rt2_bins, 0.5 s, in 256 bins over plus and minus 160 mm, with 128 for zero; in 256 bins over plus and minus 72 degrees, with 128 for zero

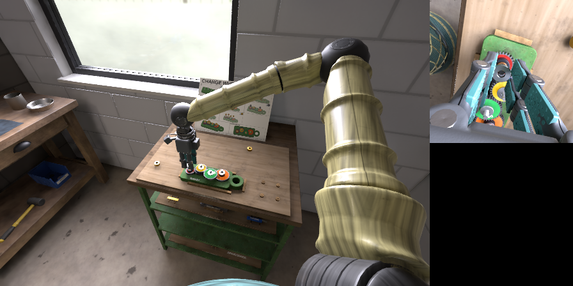R 669 -225 98, 0 0 -100, 70 -71 0, 23. Base. Head -29 40. Camera 124 -42 675, 67 -38 -64, -49 -87 0

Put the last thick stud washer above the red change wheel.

0 128 128 112 128 128 128 216 128 128 128 128 128
